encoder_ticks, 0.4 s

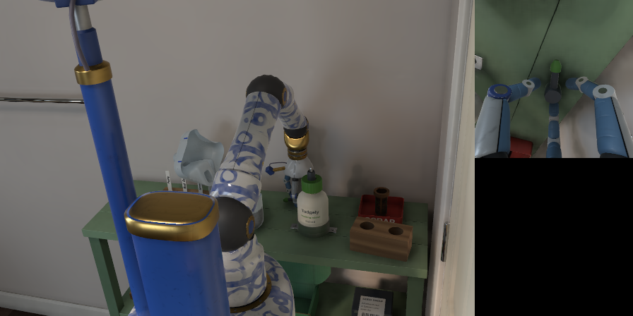R joints 5 54 2 79 -2 47 2, 614 -33 20, 0 0 -100, 100 -7 0, 46, tips 0 -32 146, 26 15 146, -26 15 146. Torso joints 536. Base. Camera -772 -336 900, 84 30 -45, 29 -95 -10
2103,2660,2073,2951,2020,2579,2076,46,0,-32,146,26,15,146,-26,15,146,536,0,0,2048

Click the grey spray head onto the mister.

2103,2659,2073,2952,2020,2579,2076,32,0,-23,147,19,11,147,-19,11,147,536,0,0,2048
